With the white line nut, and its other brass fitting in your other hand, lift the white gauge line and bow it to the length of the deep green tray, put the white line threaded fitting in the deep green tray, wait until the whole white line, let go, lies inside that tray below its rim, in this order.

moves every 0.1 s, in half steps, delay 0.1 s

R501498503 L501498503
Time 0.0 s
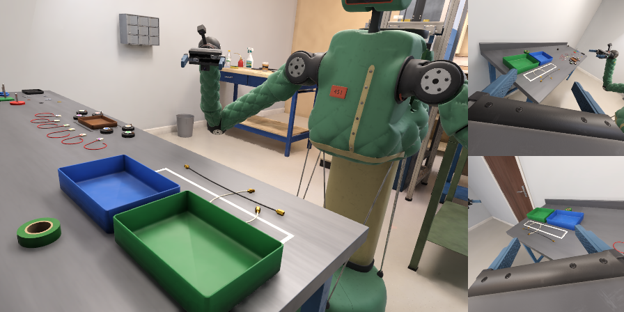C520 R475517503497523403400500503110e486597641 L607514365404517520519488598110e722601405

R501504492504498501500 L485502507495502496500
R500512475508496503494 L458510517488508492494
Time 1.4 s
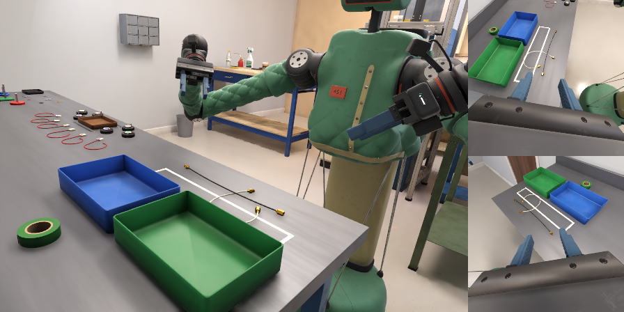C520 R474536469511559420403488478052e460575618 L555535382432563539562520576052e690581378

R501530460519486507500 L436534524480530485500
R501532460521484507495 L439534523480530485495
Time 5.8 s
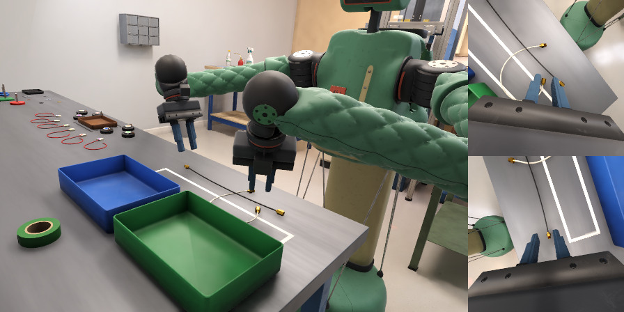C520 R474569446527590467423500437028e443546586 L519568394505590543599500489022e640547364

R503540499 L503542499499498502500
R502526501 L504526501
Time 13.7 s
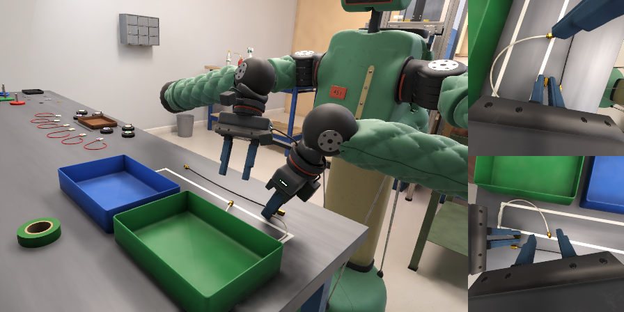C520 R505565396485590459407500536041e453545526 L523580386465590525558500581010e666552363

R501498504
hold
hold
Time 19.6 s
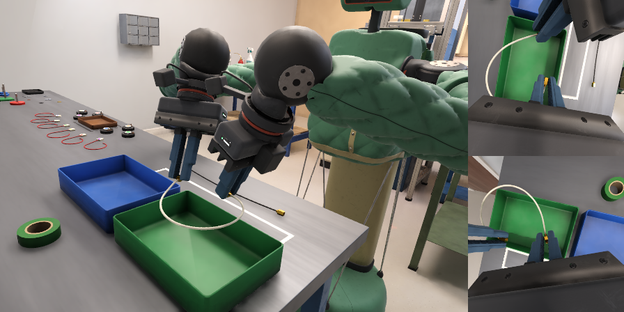C520 R481554366487590458404500529010e460534509 L501554357469590530571501571010e638538362

hold
hold
R499516502 L499516504
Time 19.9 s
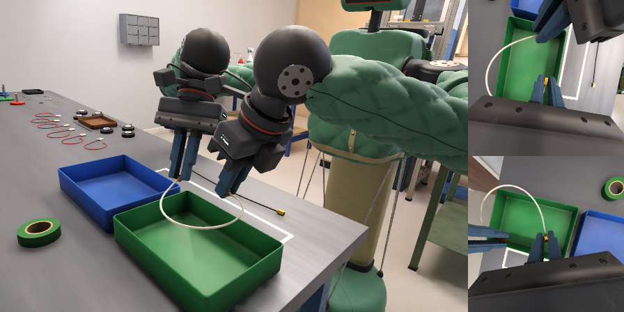C520 R481554366487590458404500529010e460534509 L500554357469590530571501571010e638538362

R499536504 L499536504
R497556503 L497554503
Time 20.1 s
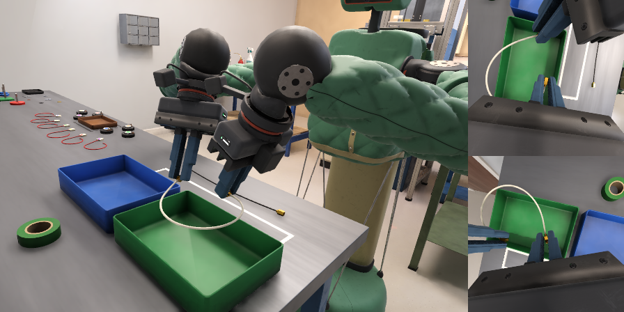C520 R481555366487590458404500529010e460535509 L500555357469590530571501571010e638538362

R497558503 L497558501
R499566504 L499566504
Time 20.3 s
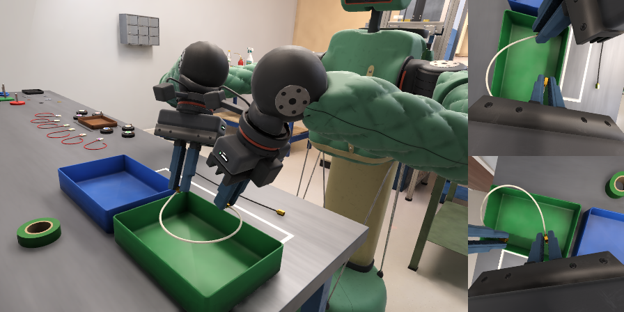C520 R481561366487590458404500529010e460538510 L500561357469590530571501571010e638541363

R501564503 L501564504
R501556503 L501556504
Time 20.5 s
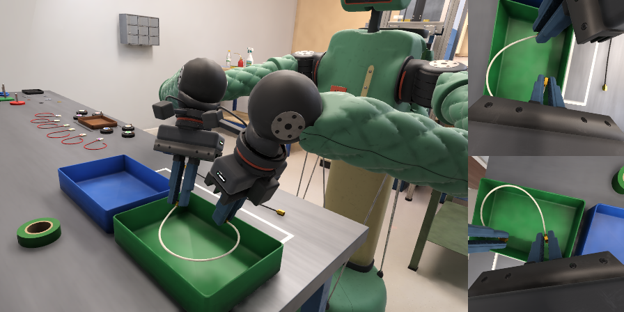C520 R481568366487590458404500529010e460541511 L500568357469590530571501571010e639544363

R501544503 L501544503
R501530504 L501530503
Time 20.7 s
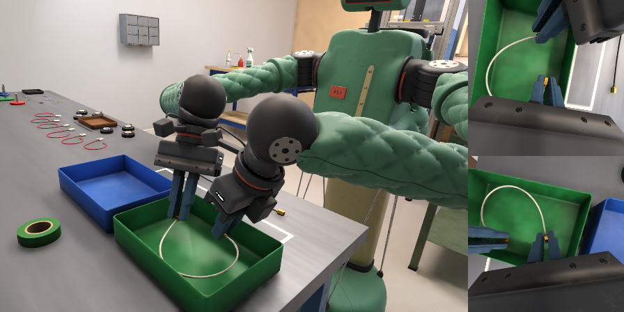C520 R481574366487590458404500529010e461545511 L500574357469590530571501571010e640547364

R501520504 L501520503
R501508503 L499508502
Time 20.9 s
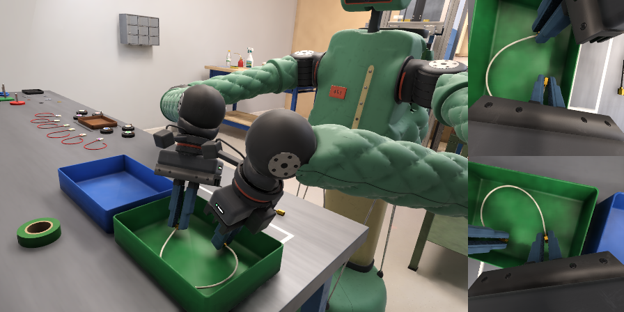C520 R481578366487590458404500529010e461546512 L500578357469590530571501571010e640549364

R501502503
hold
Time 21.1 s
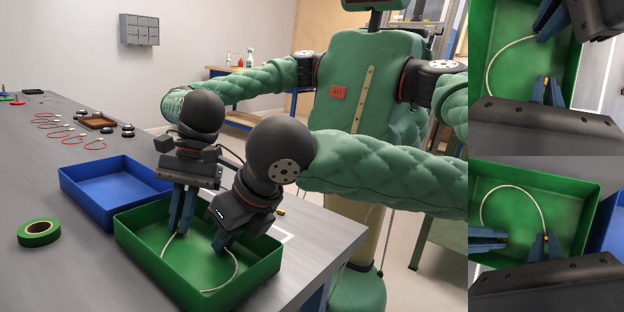C520 R481580366487590458404500529010e461547512 L500579357469590530571501571010e640550364

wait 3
L501494504
hold
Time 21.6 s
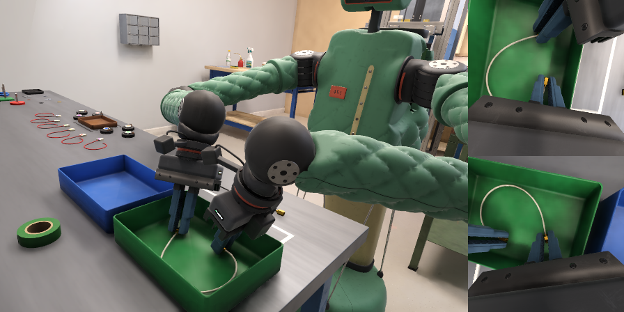C520 R481580366487590458404500529010e461547512 L500580357469590530571501571010e640550364

hold
hold
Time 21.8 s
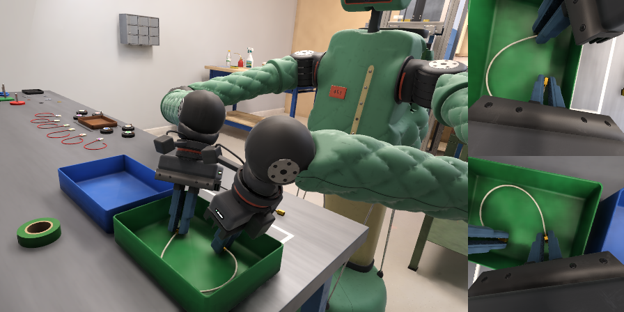C520 R481580366487590458404500529010e461547512 L500580357469590530571501571010e640549364

R499496502500500500515
R499496502500500500511
hold
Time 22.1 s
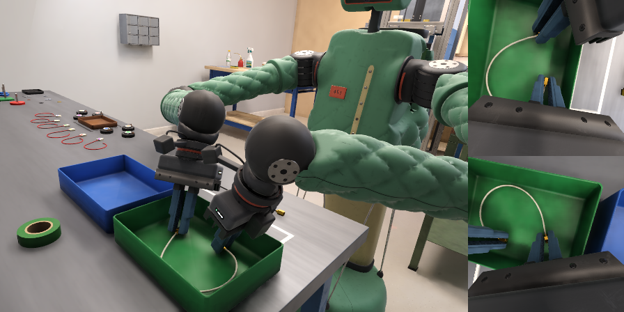C520 R481580366487590458404500529010e461547512 L500580357469590530571501571010e640549364

hold
L499496502500500500515
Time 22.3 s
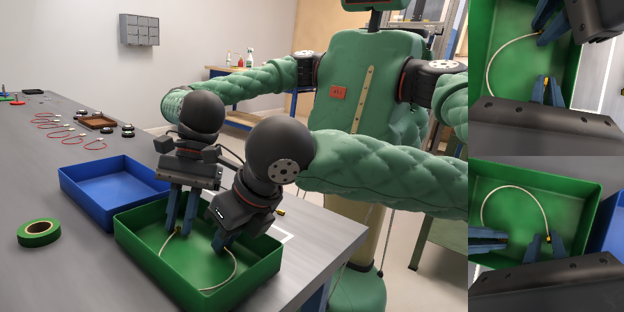C520 R481580366487590458404500529021e461547512 L500580357469590530571501571010e640549364

L499496502500500500511
hold
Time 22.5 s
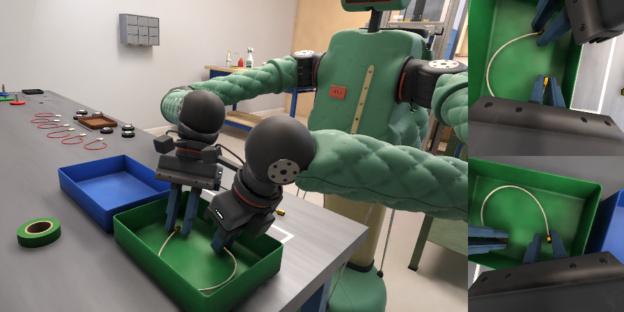C520 R481580366487590458404500529021e461547512 L500580357469590530571501571022e640549364

hold
hold
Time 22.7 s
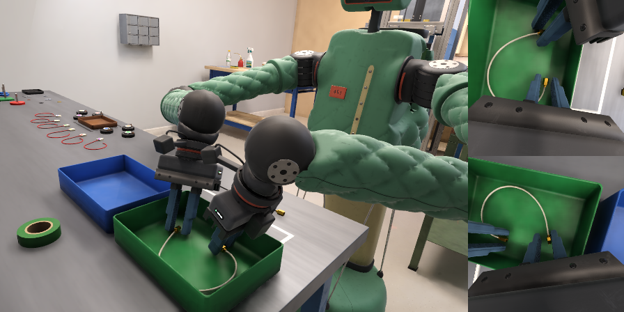C520 R481580366487590458404500529021e461547512 L500580357469590530571501571021e640549364

hold
R501492503 L501492503
R501480503 L501480503
R501462503 L501462503
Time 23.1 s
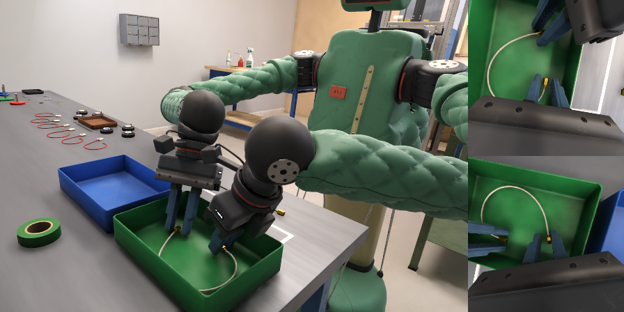C520 R481580366487590458404500529021e461547512 L500579357469590530571501571021e640549364

R501440504 L501440504
R501424504 L501424504
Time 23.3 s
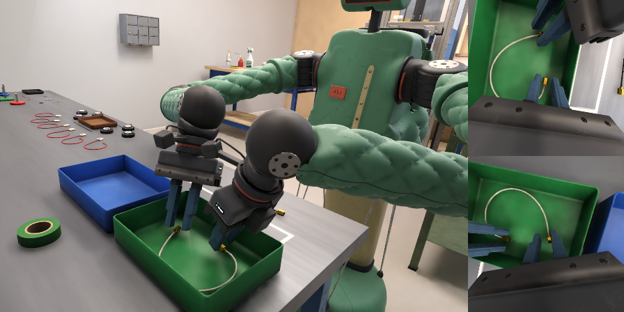C520 R481576366487590458404500529021e461546512 L500576357469590530571501571021e640548364

R501414504 L503414503
R505414517500500500513 L513414505500500500513
